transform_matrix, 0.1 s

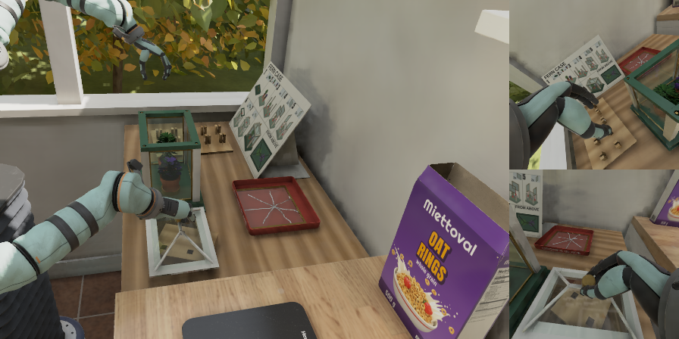R 580 -13 116, -5 60 -80, 100 -3 -9, 15, tips 13 26 106, 19 56 107, 3 51 107. L 445 444 284, 5 -23 -97, -97 -25 1, 44, tips 13 -11 105, 18 -67 106, 4 -68 105. Base. Camera 696 -737 712, 6 84 -53, 100 -2 9
right matrix: 0.075 0.996 -0.054 0.580 0.802 -0.028 0.597 -0.013 0.593 -0.088 -0.801 0.116; gripper: 0.015; thumb: 0.013 0.026 0.106; index: 0.019 0.056 0.107; middle: 0.003 0.051 0.107
left matrix: 0.240 -0.969 0.052 0.445 -0.941 -0.245 -0.233 0.444 0.238 0.007 -0.971 0.284; gripper: 0.044; thumb: 0.013 -0.011 0.105; index: 0.018 -0.067 0.106; middle: 0.004 -0.068 0.105
base: 0.000 0.000 0.000

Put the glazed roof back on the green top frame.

right matrix: 0.075 0.996 -0.053 0.581 0.802 -0.029 0.596 -0.013 0.592 -0.087 -0.801 0.120; gripper: 0.000; thumb: 0.014 0.044 0.101; index: 0.018 0.046 0.105; middle: 0.004 0.044 0.104
left thumb: 0.013 -0.010 0.105; middle: 0.004 -0.067 0.106
